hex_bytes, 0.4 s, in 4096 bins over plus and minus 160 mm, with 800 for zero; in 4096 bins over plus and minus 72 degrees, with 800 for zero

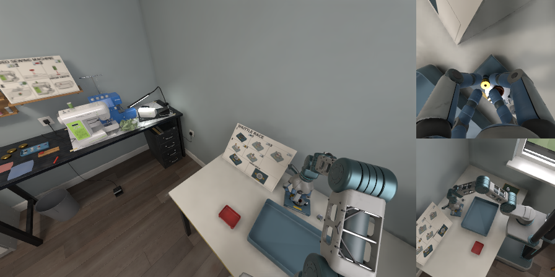R 486 743 420, 0 100 0, 87 0 -49, 26, tips 0 -23 157, 23 0 158, 0 22 157, -23 0 157. Base. Camera 1565, 0 62 78, 100 0 0

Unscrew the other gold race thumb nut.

8077FF8408057F9D82DF780083D8017B28008018007C28008448007FA800800800
